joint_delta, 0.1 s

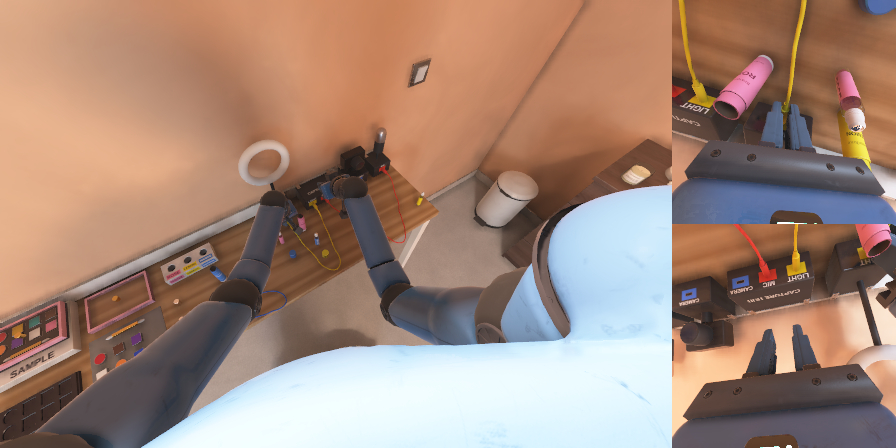R joints -2 13 92 11 -56 -14, 680 -166 967, 75 17 -64, -23 97 0, 26. L joints -22 34 50 -3 -64 39, 655 -4 844, 33 -8 -94, -25 95 -17, 11. Torso joints 745. Base. Camera 93 -22 1657, 51 -16 -84, -30 -95 0

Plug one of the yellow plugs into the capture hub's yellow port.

R499504492499502500500 L509526457497527495489 B500500500
